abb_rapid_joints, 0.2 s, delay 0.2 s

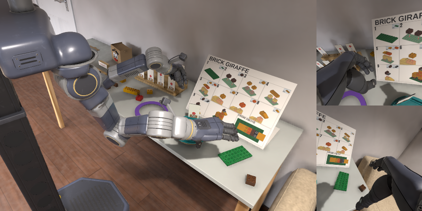R joints -1 24 72 121 28 -87 -36, 399 -469 198, 49 -4 -87, 77 -45 45, 96, tips 15 -12 123, 21 106 124, 4 106 125, -13 107 122, -28 104 102. L joints -42 48 -6 69 -34 -87 82, 575 -130 184, 32 -28 -91, -81 -58 -11, 20, tips 15 -29 124, 24 -64 126, 6 -64 126, -10 -41 64, -21 -39 58. Torso joints 553. Camera -80 -779 710, 50 64 -58, 79 -61 1
T_ROB_R: MoveAbsJ [-1.4,24.1,71.7,121.1,28.1,-87.3,-36.5], vmax, fine, tool0;
T_ROB_R: g_MoveTo 96.0;
T_ROB_R: Set_thumb [15.0,-12.1,123.1];
T_ROB_R: Set_index [21.1,105.7,124.2];
T_ROB_R: Set_middle [4.0,106.3,125.3];
T_ROB_R: Set_ring [-12.5,106.7,121.6];
T_ROB_R: Set_little [-28.1,104.4,102.2];
T_ROB_L: MoveAbsJ [-42.0,48.5,-6.3,69.0,-34.4,-87.0,82.2], vmax, fine, tool0;
T_ROB_L: g_MoveTo 19.8;
T_ROB_L: Set_thumb [15.3,-29.3,124.3];
T_ROB_L: Set_index [23.7,-64.0,125.8];
T_ROB_L: Set_middle [6.0,-64.2,125.5];
T_ROB_L: Set_ring [-9.7,-41.2,64.1];
T_ROB_L: Set_little [-21.2,-38.8,57.9];
Set_torso [552.8];

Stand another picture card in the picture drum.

T_ROB_R: MoveAbsJ [-1.3,24.1,71.7,121.0,28.1,-87.3,-36.6], vmax, fine, tool0;
T_ROB_L: MoveAbsJ [-30.7,39.8,-2.7,84.6,-25.1,-83.5,62.9], vmax, fine, tool0;
T_ROB_L: g_MoveTo 19.4;
T_ROB_L: Set_thumb [15.4,-29.3,124.3];
T_ROB_L: Set_index [23.6,-64.1,125.8];
T_ROB_L: Set_middle [6.0,-64.3,125.6];
T_ROB_L: Set_ring [-9.7,-40.2,65.1];
T_ROB_L: Set_little [-21.2,-38.8,59.9];
